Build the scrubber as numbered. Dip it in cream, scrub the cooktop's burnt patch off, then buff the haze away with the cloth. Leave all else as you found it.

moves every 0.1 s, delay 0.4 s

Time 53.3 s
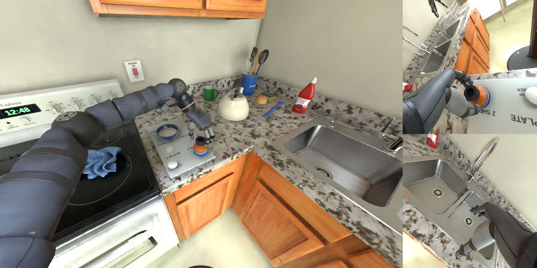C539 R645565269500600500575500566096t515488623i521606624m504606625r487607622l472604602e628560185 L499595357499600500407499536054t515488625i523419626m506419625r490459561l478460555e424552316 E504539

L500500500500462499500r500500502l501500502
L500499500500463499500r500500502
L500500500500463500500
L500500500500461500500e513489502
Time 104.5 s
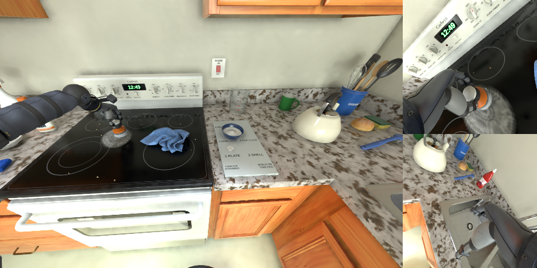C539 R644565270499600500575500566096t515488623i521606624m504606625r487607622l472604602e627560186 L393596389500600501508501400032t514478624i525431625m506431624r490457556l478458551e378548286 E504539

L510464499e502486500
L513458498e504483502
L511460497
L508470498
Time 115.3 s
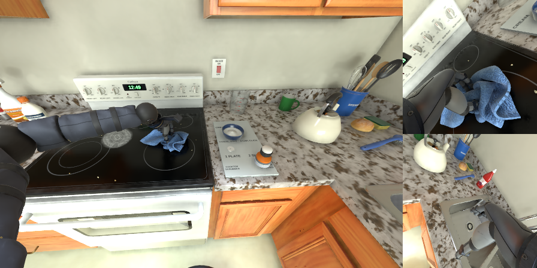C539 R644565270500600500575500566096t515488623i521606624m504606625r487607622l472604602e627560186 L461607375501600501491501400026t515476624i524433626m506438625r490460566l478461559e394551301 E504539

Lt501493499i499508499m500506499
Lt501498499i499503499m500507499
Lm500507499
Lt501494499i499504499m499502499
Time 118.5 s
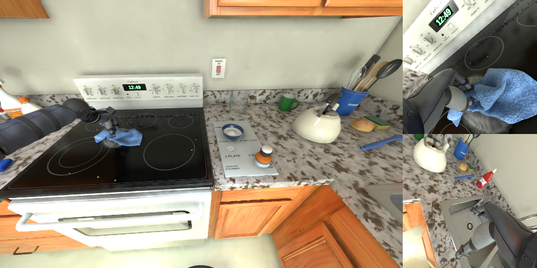C538 R644565270499600500575500566096t515488623i521606624m504606625r487607622l472604602e627560186 L391606384500600501509501400003t513468625i523450625m506450627r489457556l478459551e375554281 E504539

L477510467
L503509447
L528508445
L547509462
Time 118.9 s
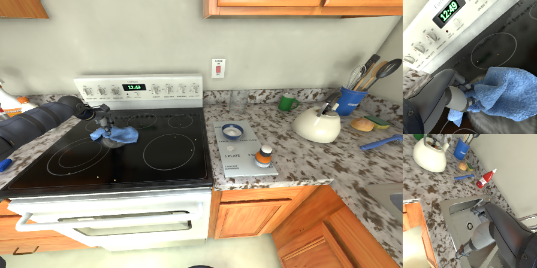C539 R644565270499600500575500566096t515488623i521606624m504606625r487607622l472604602e627560186 L380606389501600500509500400003t513468625i523450625m506450627r489457556l478459551e377555285 E504539

L556509484e500498498
L554509508e511496524
L544509528e519497540
L524509547e526498547
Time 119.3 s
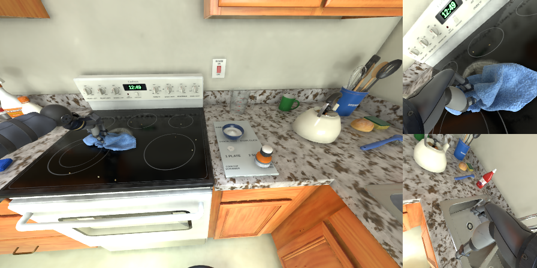C538 R644564270500600500575500566096t515488623i521606624m504606625r487607622l472604602e628560186 L386606370500600501509501400003t513468625i523449625m506450627r489457556l478459551e369555269 E504539

L504509558
L482509558
L465509551
L451509536
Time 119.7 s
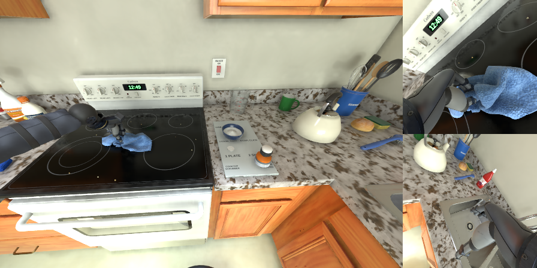C538 R644564270500600500575500566096t515488623i521606624m504606625r487607622l472604602e627560186 L406606375500600500509500400003t513468625i523450625m506450627r489457556l478459551e372554276 E504539

L442509520
L443509497
L450509475
L467509457e462499457
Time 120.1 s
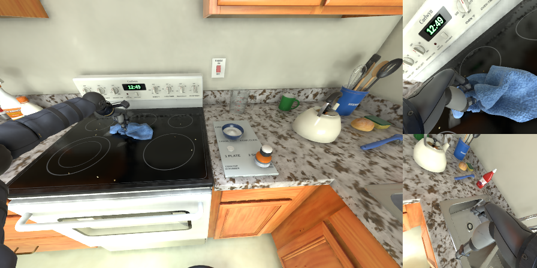C539 R644564270499600500575500566096t515488623i521606624m504606625r487607622l472604602e627560186 L397606398501600500509499400003t513468625i523449625m506450627r489457556l478459551e384554293 E504539

L487509446e459497445
L509509442e465498443
L530509443
L546509456
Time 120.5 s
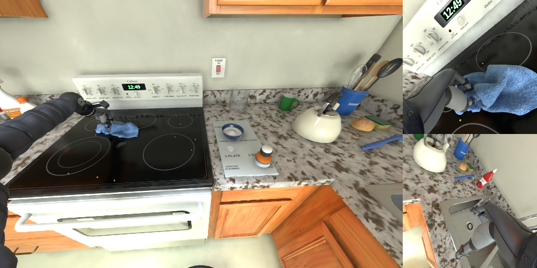C539 R644564269499600500575501566096t515488623i521606624m504606625r487607622l472604602e627560186 L376606394501600500509500400003t513468625i523449625m506450627r489457556l478459551e383557292 E504539

L556509474
L556509497
L549509520
Re500499500 L532509541e523497544
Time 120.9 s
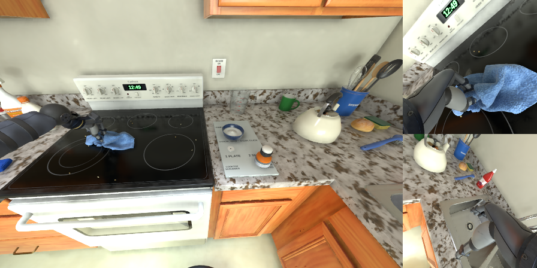C539 R644565270500600500575500566096t515488623i521606624m504606625r487607622l472604602e627560186 L384606371500600501509501400003t513468625i523449625m506450627r489457556l478459551e369556270 E504539

L513509555
L490509559
L471509554
L455509538
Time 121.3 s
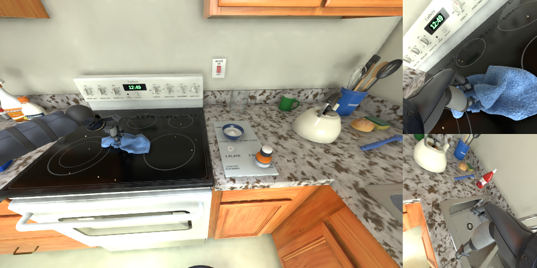C538 R644565270500600500575500566096t515488623i521606624m504606625r487607622l472604602e627560186 L405606373500600501509501400003t513468625i523450625m506450627r489457556l478459551e371556274 E504539

L441509513
L444509486
L464509461e467499461
L490509450
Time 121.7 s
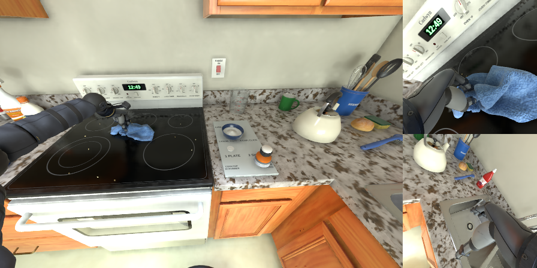C539 R644564270499600500575500566096t515488623i521606624m504606625r487607622l472604602e627559186 L399606396501600500509499400003t513468625i523450625m506450627r489457556l478459551e383555292 E504539

L512509450
L528509462
L538509480
L537509500
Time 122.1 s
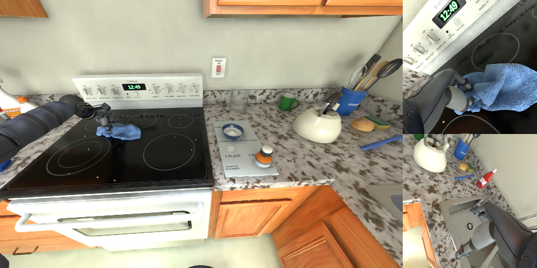C539 R644564270499600500575500566096t515488623i521606624m504606625r487607622l472604602e627559185 L382606388500600501509501400003t513468625i523449625m506450627r489457556l478459551e379556286 E504539

L528509521
L512509536e519500534
Re501503502 L491509542e521501533
L474509532e515502522
